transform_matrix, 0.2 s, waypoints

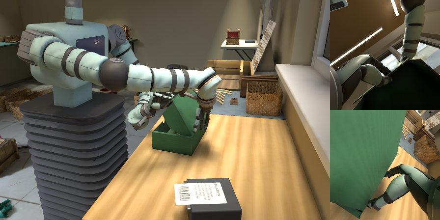R 560 -38 874, -14 -24 -96, 5 97 -25, 79, tips 17 -7 103, 17 79 106, 4 90 105. L 443 -18 964, 98 -17 8, 8 -1 -100, 9, tips 12 -30 105, 19 -50 107, 7 -54 108. Base. Camera 761 -897 1279, -34 87 -35, 93 35 -2
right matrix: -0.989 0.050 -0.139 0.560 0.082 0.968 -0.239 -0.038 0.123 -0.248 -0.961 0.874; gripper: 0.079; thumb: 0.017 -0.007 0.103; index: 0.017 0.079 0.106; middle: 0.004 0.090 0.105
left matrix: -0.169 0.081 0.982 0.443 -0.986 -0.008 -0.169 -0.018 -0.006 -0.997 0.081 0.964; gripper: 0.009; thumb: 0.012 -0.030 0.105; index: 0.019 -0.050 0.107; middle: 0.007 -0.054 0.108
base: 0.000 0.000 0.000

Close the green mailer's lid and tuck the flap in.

right matrix: -0.994 0.039 -0.101 0.560 0.077 0.913 -0.401 -0.036 0.076 -0.407 -0.910 0.879; gripper: 0.080; thumb: 0.014 -0.010 0.103; index: 0.021 0.077 0.107
left matrix: -0.169 0.023 0.985 0.445 -0.986 0.002 -0.169 -0.018 -0.006 -1.000 0.022 0.956; gripper: 0.007; thumb: 0.012 -0.029 0.104; index: 0.019 -0.051 0.106; middle: 0.006 -0.050 0.105
base: 0.001 0.000 0.000
